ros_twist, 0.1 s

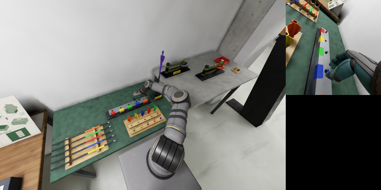R 566 -80 68, 0 0 -100, 56 83 0, 18, tips 13 24 104, 20 55 105, 5 55 105. Base. Camera 10 125 825, 58 -28 -76, -43 -90 0

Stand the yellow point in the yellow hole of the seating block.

twist: {linear: {x: -0.196, y: -0.066, z: 0.023}, angular: {x: 0.00, y: 0.00, z: 0.00}}
gripper: {position: 0.019}
thumb: {thumb_x: 0.000, thumb_y: 0.000, thumb_z: 0.000}
index: {index_x: 0.000, index_y: 0.000, index_z: 0.000}
middle: {middle_x: 0.000, middle_y: 0.000, middle_z: 0.000}
cmd_vel: {linear: {x: 0.000, y: 0.000}, angular: {z: 0.00}}
